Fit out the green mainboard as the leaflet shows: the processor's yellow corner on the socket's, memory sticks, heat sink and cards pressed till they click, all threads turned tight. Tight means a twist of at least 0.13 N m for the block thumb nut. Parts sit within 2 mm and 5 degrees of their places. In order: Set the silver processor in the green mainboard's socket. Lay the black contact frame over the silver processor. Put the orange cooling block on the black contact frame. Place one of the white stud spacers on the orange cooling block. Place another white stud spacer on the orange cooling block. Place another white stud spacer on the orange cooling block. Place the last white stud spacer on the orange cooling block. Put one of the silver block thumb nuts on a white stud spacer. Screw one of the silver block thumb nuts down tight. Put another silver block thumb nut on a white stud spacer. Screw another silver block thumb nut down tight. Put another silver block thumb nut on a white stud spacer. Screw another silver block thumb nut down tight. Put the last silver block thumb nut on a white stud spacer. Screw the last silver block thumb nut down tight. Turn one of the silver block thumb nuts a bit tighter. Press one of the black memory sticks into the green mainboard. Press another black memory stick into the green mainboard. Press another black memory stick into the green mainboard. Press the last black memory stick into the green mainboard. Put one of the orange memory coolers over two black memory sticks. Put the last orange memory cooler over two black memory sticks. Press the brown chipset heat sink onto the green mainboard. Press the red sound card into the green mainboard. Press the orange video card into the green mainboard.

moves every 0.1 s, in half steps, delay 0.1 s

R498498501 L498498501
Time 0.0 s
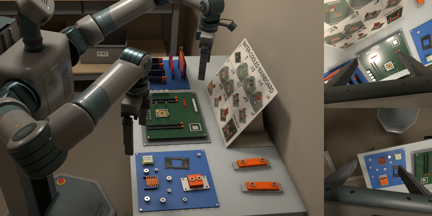C538 R483697457500600500525500597128e433644390 L546698559500600500475500403128e501645630

B501504506
B503513520
B506524538
R502498513 B508534552
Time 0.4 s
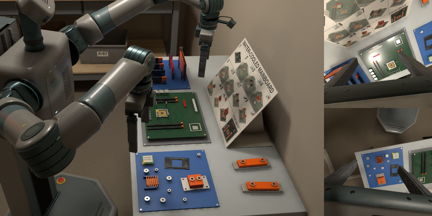C538 R487697463500600501521499598128e438644393 L546697567500600501479501402128e499644635

B509539559
B508537557
B507530547
B504519530
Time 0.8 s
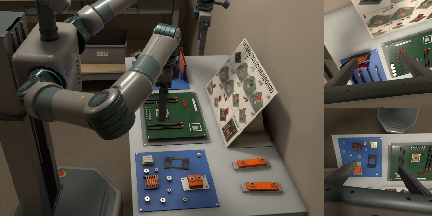C538 R506697500499600499505501600128e467643419 L546699612499600499496499400128e488645668

hold
hold
hold
hold
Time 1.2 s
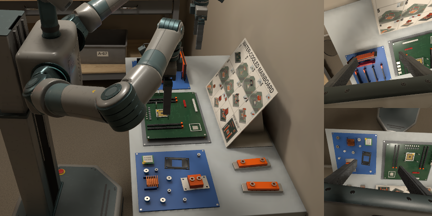C538 R507697504500600500501500600128e475644428 L544697618500600500499500400128e484644677

hold
hold
hold
hold
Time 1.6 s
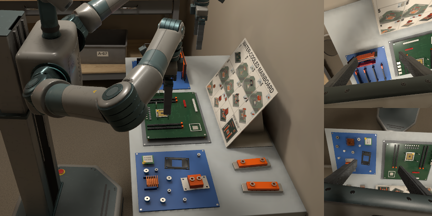C538 R508697506500600500501500600128e475644428 L544698620500600500499500400128e483645677

hold
hold
hold
hold
R489524492500498500460 L479512515500498500460
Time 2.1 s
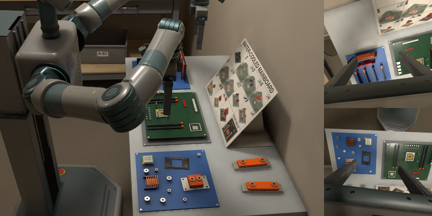C538 R508697505500600500501500600128e475644428 L544698619500600500499500400128e484645677

R479552481500496500460 L455528532500498500460
R467592465500494500460 L423550557500496500460
R458618456500492500462e479570446 L402564572500494500460
R451636451500492500500e472578440 L389574583500494500460
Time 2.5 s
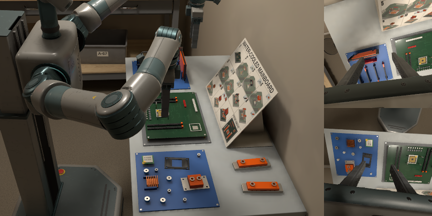C538 R505705502500600500499500600076e474648424 L538702624500600500500500400085e479647684

R451640451500492500500e468580442 L387578586500494500467
R451638451500492500500e467580447 L385578587498494501500
R454630454500492500500e468578454 L384578586499494503500
R464606464500494500500e472562463 L384578586499494503500
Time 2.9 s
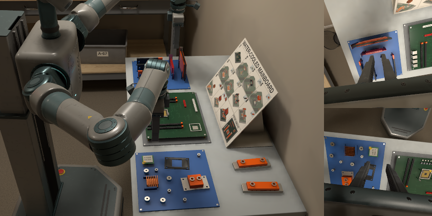C538 R497730494500600500494500600050e469662414 L519716639501600500504500400023e463658702

R475576477500496500500 L386578585501494502500
R487542488 L391578582501494502500
R496518496500498500500 L399576576501494502500
L429570554
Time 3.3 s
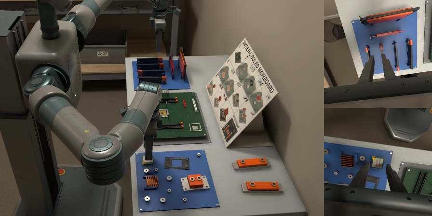C538 R492745489500600500491500600050e465671409 L499730654501600500507500400023e441671716

L457560531
L483538511
L494518501
hold
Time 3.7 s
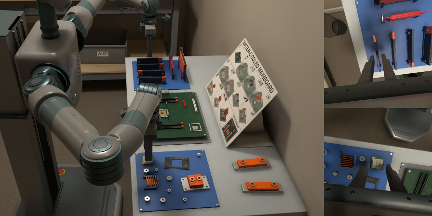C538 R492746489500600500491500600050e465672409 L490741661500600500509500400023e429679721

hold
hold
R497498499
R497498499
R496498497 L497496499
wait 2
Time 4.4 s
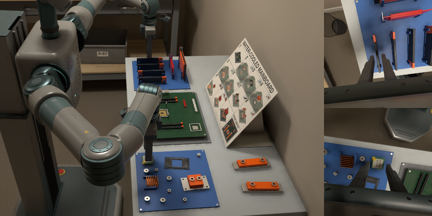C538 R492746489500600500491500600050e465672409 L490742661500600500509500400023e429679721

R497498499
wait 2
R498510501
R498524501
R498534501500498500500
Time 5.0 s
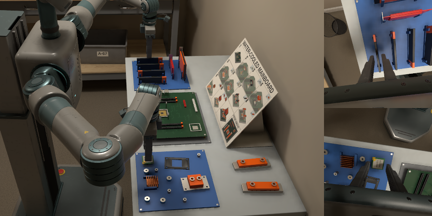C538 R492746489500600500491500600050e464672409 L490741661500600500509500400023e429679721

R499534498
R499522498
hold
hold
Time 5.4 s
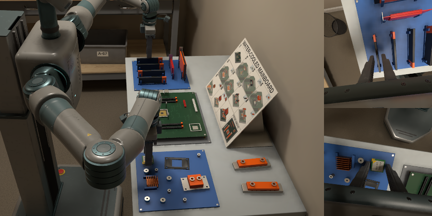C538 R492752489499600500490500599050e465675409 L490741661500600500509500400023e429679721

hold
R497498499500500500481
hold
hold
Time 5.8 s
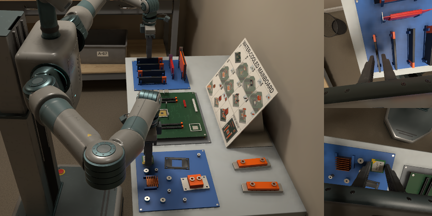C538 R492752489500600500490500599034e465675409 L490741661500600500509500400023e429679721

R500498500500500500495
hold
hold
R497500499
hold
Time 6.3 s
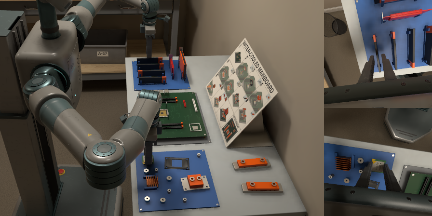C538 R492752489499600500490500599034e466675409 L490741661500600500509500400023e429679721

hold
R499474503500502500500
R501450511500508500500
R508432543499530498500e538454535
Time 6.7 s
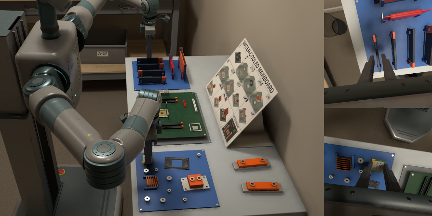C538 R492750489500600500491500600034e465675409 L490741661500600500509500400023e429679721

R514430580499554498500e569440566
R522438614500576500500e595434600
R525446633500588500500e602438617
R526452639500594500500e596440628
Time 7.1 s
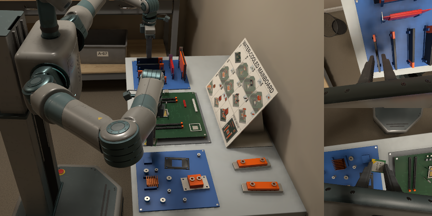C538 R495739503500600499524501597034e475665418 L489741661500600500509500400023e429679721

R526454639502596499500e584440635
R526456639502598499500e570440635
R526456639502598499500e558442637
R526458639502598499500e548446639
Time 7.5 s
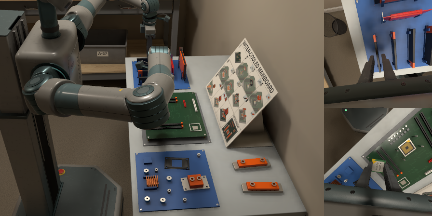C538 R500731528499600499574501568034e491654442 L490741661500600500509500400023e429679721

R524464636501594497500e537450636
R520500615501580497500e533474618
R515542587501560497500
R509578549504536498500
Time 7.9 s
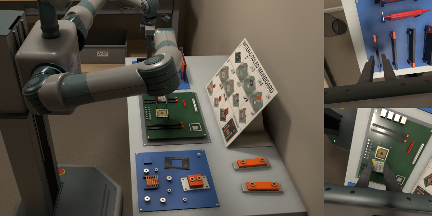C538 R505727551499600498598501520034e499645466 L490742661500600500509500400023e429679721

R505592518
R500584500
R498568496
R496540497
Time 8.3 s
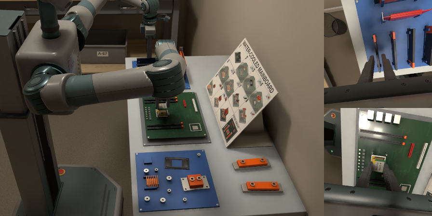C538 R506742555500600500600500509034e503652473 L490741661500600500509500400023e429679721

hold
hold
hold
hold
hold
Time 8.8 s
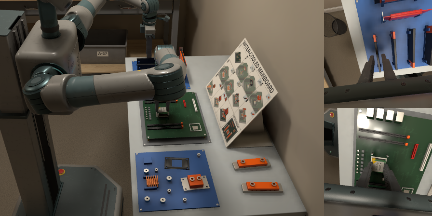C538 R506746555500600500600500510034e505656473 L490741661500600500509500400023e429679721

hold
R497502499
R497506499
R497510499
R499510498
R499510498
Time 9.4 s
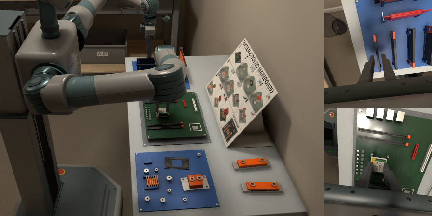C538 R506747555500600500600500510034e505656474 L490741661500600500509500400023e429679721

R499510498
R497510499e502502508
R497510499
hold
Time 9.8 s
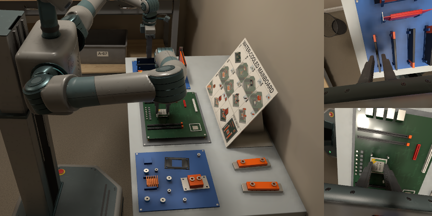C538 R506749555500600500600500510034e505657474 L490741661500600500509500400023e429679721

R498504496
hold
hold
R499498498
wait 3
R497498499500500500510
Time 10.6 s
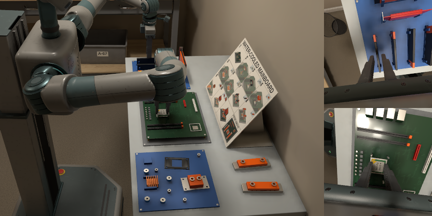C538 R506750556500600500600500510034e505657474 L490742661500600500509500400023e429679721

R497498499500500500508
hold
hold
hold
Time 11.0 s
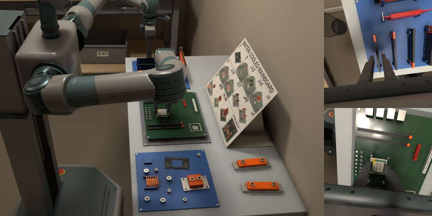C538 R506750556500600500600500510042e505657474 L490741661500600500509500400023e429679721

hold
R498478496
R499454494500498500532
R501426479500490500500
R504416460500478500500
R514438421500454500500
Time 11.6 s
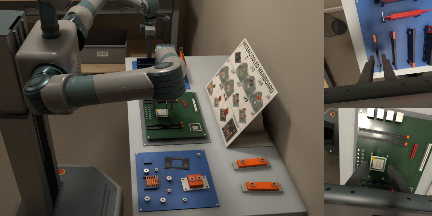C538 R506743555500600500599500511074e504654473 L490742661500600500509500400023e429679721

R520472385500432500500e466510389
R527504359500416500500e459532371
R528516351500412500500
R528522351498410501500
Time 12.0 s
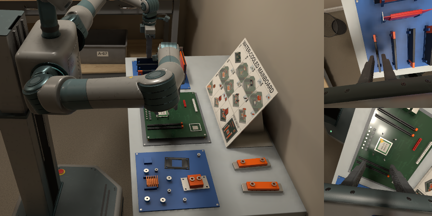C538 R509736538500600500589500545074e498653455 L490741661500600500509500400023e429679721

R526522352497410499500
R528520351497408499500e431542387
R528520351500410500500e426540394
R526522357500414500500e426536407
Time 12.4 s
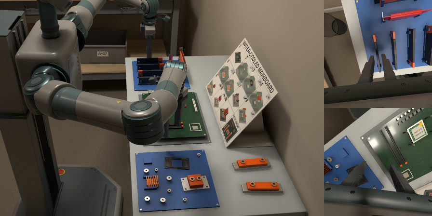C538 R514740512500600500553500585074e487662432 L490742661500600500509500400023e429679721

R523528372500422500500
R515538410497444499500
R508542449497468499500
R503532480
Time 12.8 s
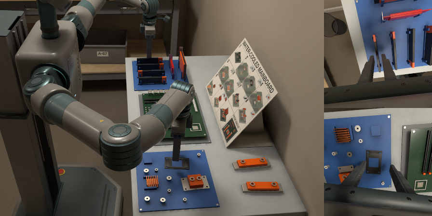C538 R519745489500600501508499600074e474669417 L489741661500600500509500400023e429679721

hold
hold
hold
R498510501
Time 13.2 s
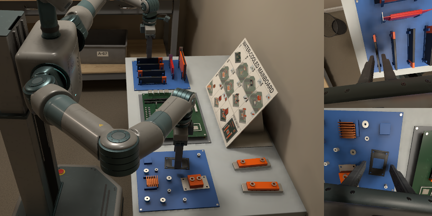C538 R519749487500600500503500600074e474671416 L490741661500600500509500400023e429679721

R498524501
R498534501
R497534499
R497522499
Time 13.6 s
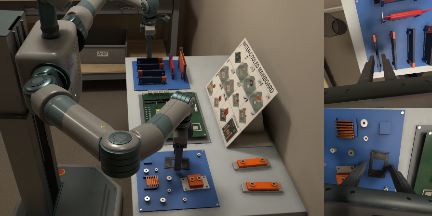C538 R519754487500600499503501600074e474673416 L490741661500600500509500400023e429679721

R497510499
hold
hold
R499502498500500500479
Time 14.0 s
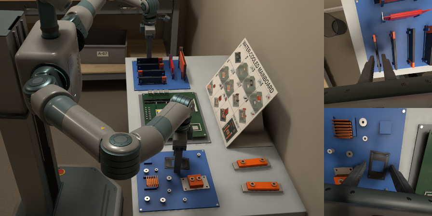C538 R519755487500600500503500600074e474674416 L489741661500600500509500400023e429679721

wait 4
R499502498500500500494
hold
hold
R497476504500504500500
R495452516500510500500
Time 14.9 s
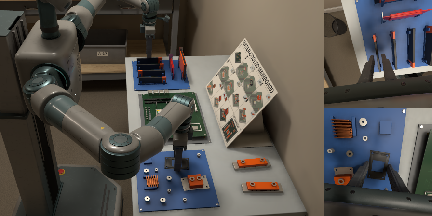C538 R519755487500600500503500600057e474674416 L489741661500600500509500400023e429679721

R488436556499534498500e529458535
R478438598500558500500e555452564
R470452632500580500500e573448591
R467462647500588500500
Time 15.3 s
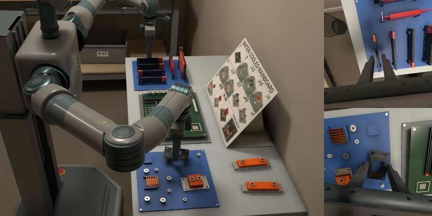C538 R518747495501600500520500598057e478669421 L489741661500600500509500400023e429679721

R465470652500594500500
R466470654502594499500
R466472654503594501500e566454635
R467472651503594501500
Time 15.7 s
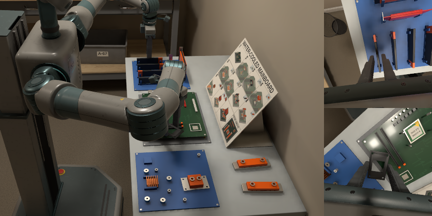C538 R513741522500600498568501573057e493660441 L490742661500600500509500400023e429679721

R467474647502592499500
R468480635502584499500
R477500597502562499500
R486522556502538499500
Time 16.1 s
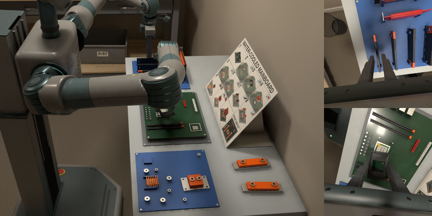C538 R507737548500600498596501526057e501652466 L490742661500600500509500400023e429679721

R493526522
R496516504502506499500
R497504499
hold
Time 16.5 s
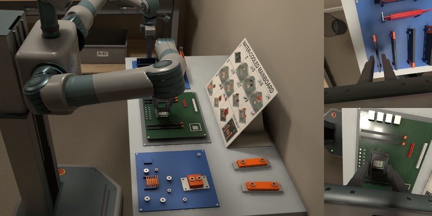C538 R506740555500600499600500510057e504653473 L490741661500600500509500400023e429679721

hold
R499500498
R499506498502500499500
R497510499
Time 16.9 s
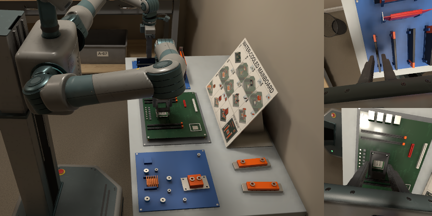C538 R506740556500600499600500510057e504653473 L490741661500600500509500400023e429679721

R497512499
R497512499e502504504
R497512499
R497512499
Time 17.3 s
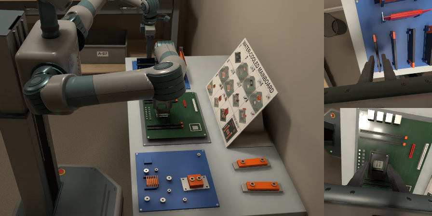C538 R506742556500600500600500510057e504654473 L490741661500600500509500400023e429679721

R497516499
R497514499
R497512499
R497512499
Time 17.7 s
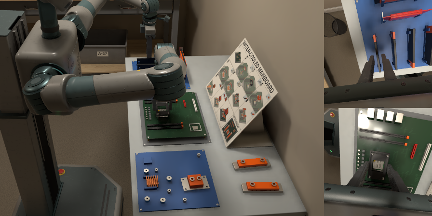C538 R506745555500600500600500510057e504655473 L490742661500600500509500400023e429679721

R498512501
R498512501
R498512501
R498510501
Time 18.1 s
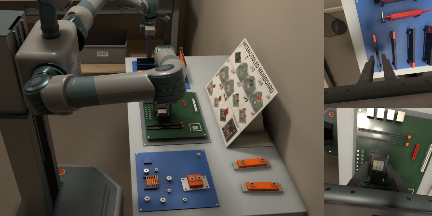C538 R506747555500600500600500510057e505657474 L490741661500600500509500400023e429679721

R498512501
hold
R497506499
hold
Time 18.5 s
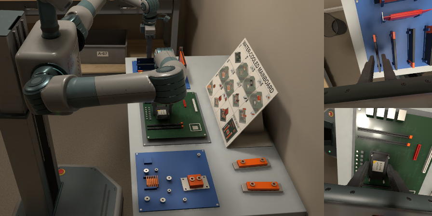C538 R506750555500600500600500510057e506658474 L490741661500600500509500400023e429679721

hold
R498500501502500499510
R498500501502500499507
hold
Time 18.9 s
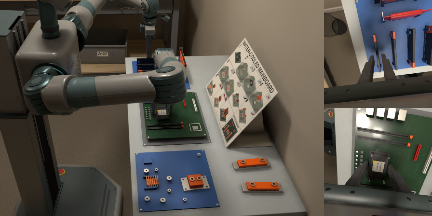C538 R506750556500600500600500510066e506658474 L490741661500600500509500400023e429679721

R498498496
hold
hold
hold
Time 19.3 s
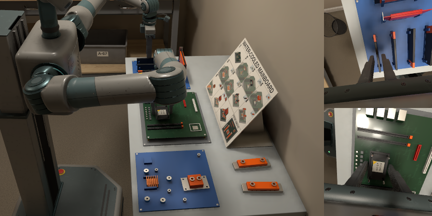C538 R506750556500600500600499510064e506659474 L490741661500600500509500400023e429679721

hold
R499474498
R500448496
R506424477
R511418452e473456451
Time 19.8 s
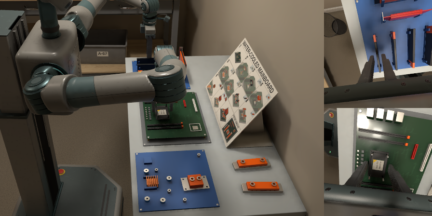C538 R506745555501600500600499510064e505657473 L490742661500600500509500400023e429679721

R524440414500498500500e466472416
R533466384e461494392
R540494363499498503500e456516379
R541504356498498501500e451526377
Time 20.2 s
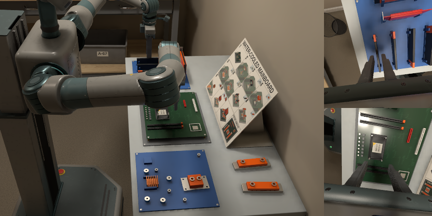C538 R510735540501600501599499511064e499651460 L489741661500600500509500400023e429679721

R543506355498498501500e447526386
R541506356e442528390
R541508356500498500500e439530397
R541508356499496498500e436528405
